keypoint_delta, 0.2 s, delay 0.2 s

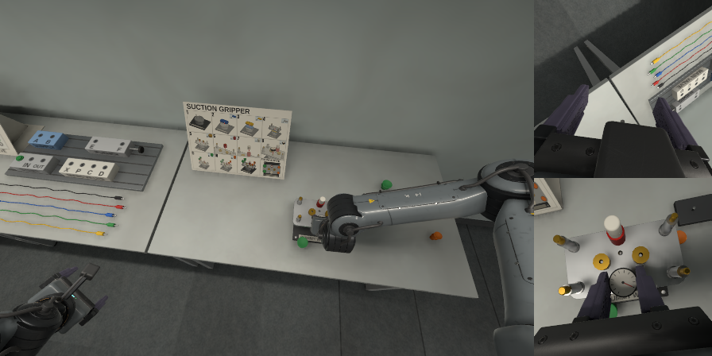R 188 720 236, 7 87 50, 99 0 -12, 36. L -454 606 23, -32 88 35, -64 -47 61, 94. Base. Camera 849, 0 87 49, 100 0 0

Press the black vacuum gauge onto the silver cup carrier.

R500504500535499495464499504 L500500500 B500500500
